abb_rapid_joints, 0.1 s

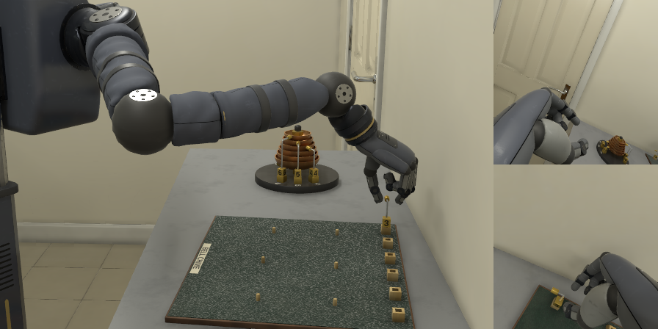R joints 113 131 -106 102 64 -58 40, 253 -707 84, 18 11 -98, 50 -86 -1, 10, tips 15 29 124, 15 64 126, 6 44 74, -10 41 66, -21 39 59. L joints 53 82 -50 130 149 -21 0, 418 129 312, -14 -92 -36, -91 26 -33, 12, tips 15 -28 124, 15 -66 126, 6 -44 74, -10 -40 66, -21 -39 59. Torso joints 695. Base. Camera -826 -1229 491, 76 59 -29, 61 -79 0
T_ROB_R: MoveAbsJ [112.5,131.1,-105.7,102.4,64.0,-57.9,39.7], vmax, fine, tool0;
T_ROB_R: g_MoveTo 9.8;
T_ROB_R: Set_thumb [15.1,29.2,124.1];
T_ROB_R: Set_index [15.0,64.1,125.6];
T_ROB_R: Set_middle [6.5,43.9,74.0];
T_ROB_R: Set_ring [-9.9,40.5,66.0];
T_ROB_R: Set_little [-21.4,38.8,59.3];
T_ROB_L: MoveAbsJ [52.5,82.0,-50.3,129.8,149.2,-20.7,0.1], vmax, fine, tool0;
T_ROB_L: g_MoveTo 12.3;
T_ROB_L: Set_thumb [14.7,-27.7,124.0];
T_ROB_L: Set_index [15.0,-66.2,125.8];
T_ROB_L: Set_middle [6.1,-43.7,74.0];
T_ROB_L: Set_ring [-9.9,-40.4,65.6];
T_ROB_L: Set_little [-21.3,-39.2,59.5];
Set_torso [694.5];
Set_base [0.0,0.0,0.0];

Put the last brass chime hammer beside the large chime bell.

T_ROB_R: MoveAbsJ [112.6,130.9,-106.1,102.7,62.6,-57.7,40.9], vmax, fine, tool0;
T_ROB_R: g_MoveTo 10.0;
T_ROB_R: Set_thumb [15.2,29.1,124.2];
T_ROB_R: Set_index [14.9,63.9,125.5];
T_ROB_R: Set_middle [6.4,43.9,74.2];
T_ROB_R: Set_ring [-9.9,40.2,65.3];
T_ROB_R: Set_little [-20.8,39.1,58.6];
T_ROB_L: MoveAbsJ [52.5,82.0,-50.3,129.8,149.2,-20.7,0.0], vmax, fine, tool0;
T_ROB_L: g_MoveTo 11.8;
T_ROB_L: Set_thumb [14.8,-27.6,124.0];
T_ROB_L: Set_index [14.8,-66.3,125.8];
T_ROB_L: Set_middle [5.7,-43.3,73.3];
T_ROB_L: Set_ring [-10.0,-40.4,65.4];
T_ROB_L: Set_little [-21.1,-39.2,59.4];
